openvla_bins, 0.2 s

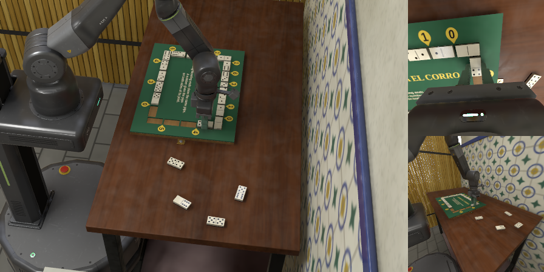R 4 -44 1826, -2 66 75, -12 74 -66, 23. Base. Camera 1373, 1 -66 -75

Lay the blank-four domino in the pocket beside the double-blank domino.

128 129 130 128 128 128 35 128 128 128
